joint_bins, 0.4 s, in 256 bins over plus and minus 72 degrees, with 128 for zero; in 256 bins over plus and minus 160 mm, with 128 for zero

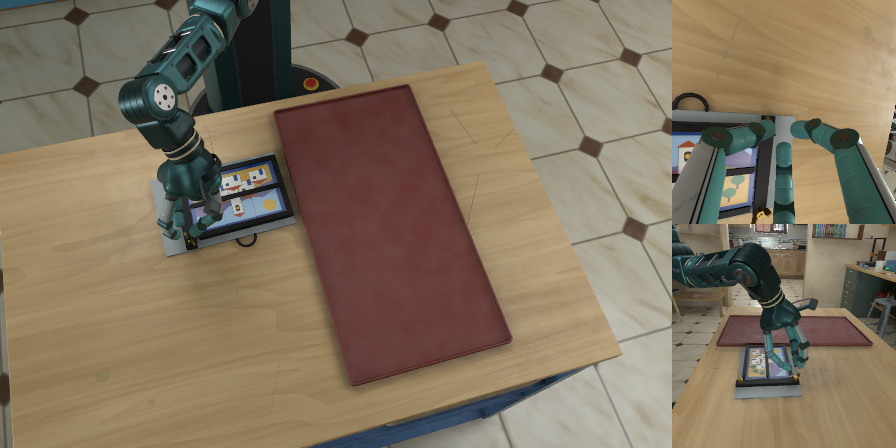R joints 57 30 70 35 -90 66, 424 -429 69, 20 -39 -90, -64 -75 19, 19, tips 0 -20 152, 15 9 152, -14 8 152. Torso joints 689. Base. Camera 907 -517 1028, -32 29 -90, 58 81 5

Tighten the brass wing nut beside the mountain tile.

134 135 110 130 114 72 10 128 132 126 121 124 125 134 125 125 128 128 128 128
